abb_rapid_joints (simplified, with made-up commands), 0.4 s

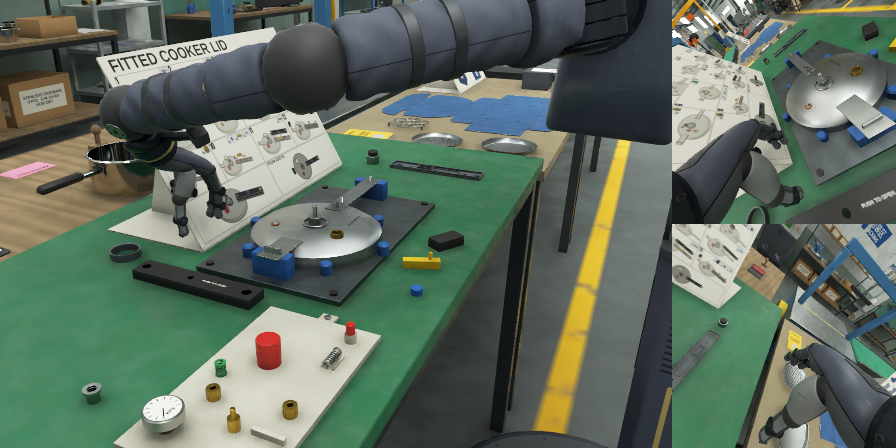R joints 92 102 -83 124 -100 64 -155, 417 -436 253, 0 0 -100, 100 0 0, 96, tips 15 -12 123, 21 106 124, 4 106 125, -13 107 122, -28 104 102. L joints 75 55 -90 57 129 -72 -90, 568 392 78, -1 -1 -100, -17 99 0, 65, tips 15 -7 124, 23 -87 126, 6 -87 125, -10 -40 66, -22 -39 60. Torso joints 755. Camera -138 1005 457, 53 -75 -39, -82 -58 -1
T_ROB_R: MoveAbsJ [91.9,101.8,-83.0,124.3,-100.3,63.6,-154.7], v10, fine, tool0;
T_ROB_R: g_MoveTo 96.0;
T_ROB_R: Set_thumb [14.9,-12.0,123.1];
T_ROB_R: Set_index [21.1,105.6,124.2];
T_ROB_R: Set_middle [3.9,106.3,125.3];
T_ROB_R: Set_ring [-12.5,106.7,121.6];
T_ROB_R: Set_little [-28.2,104.4,102.2];
T_ROB_L: MoveAbsJ [75.2,55.5,-90.3,56.8,128.6,-71.7,-90.3], v10, fine, tool0;
T_ROB_L: g_MoveTo 65.5;
T_ROB_L: Set_thumb [15.1,-6.7,124.5];
T_ROB_L: Set_index [23.4,-86.9,125.6];
T_ROB_L: Set_middle [6.1,-87.4,125.2];
T_ROB_L: Set_ring [-9.8,-40.2,66.1];
T_ROB_L: Set_little [-21.7,-39.0,59.9];
Set_torso [754.9];

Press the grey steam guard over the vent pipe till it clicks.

T_ROB_R: MoveAbsJ [91.9,101.8,-83.0,124.2,-100.4,63.5,-154.7], v10, fine, tool0;
T_ROB_L: MoveAbsJ [75.5,59.4,-93.5,59.5,127.5,-52.8,-68.0], v150, fine, tool0;
T_ROB_L: g_MoveTo 65.6;
T_ROB_L: Set_thumb [15.3,-7.0,124.5];
T_ROB_L: Set_index [23.4,-86.5,125.5];
T_ROB_L: Set_middle [6.1,-87.9,125.2];
T_ROB_L: Set_ring [-9.6,-40.2,65.5];
T_ROB_L: Set_little [-21.4,-39.4,59.9];
